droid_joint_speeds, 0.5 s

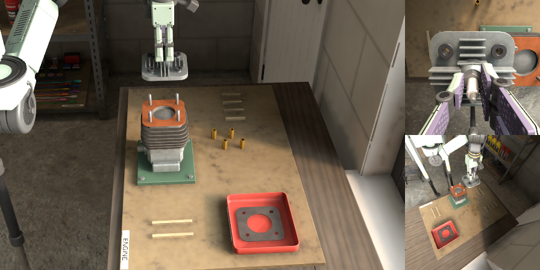R joints -81 114 61 104 58 110 -35, 597 148 291, 0 0 -100, 0 -100 0, 20. Torso joints 618. Base. Camera 593 -1036 1005, 7 76 -64, 100 -7 2

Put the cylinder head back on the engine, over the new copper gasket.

[0.26, 0.14, 0.00, 0.21, -0.18, -0.19, -0.48, 1.00, 0.000, 0.000, 0.000, 0.000]
